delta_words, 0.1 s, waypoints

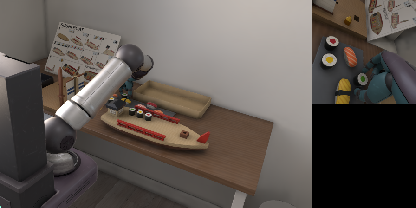R -88 691 1411, 0 100 0, -67 0 74, 24, tips 15 20 124, 15 74 126, 7 43 74, -9 41 66, -21 39 60. Base. Camera 721, 5 46 89, 100 -10 0

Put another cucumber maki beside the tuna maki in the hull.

R up 1 close 8t500506500i499495500m500500500l500500500 B500500500
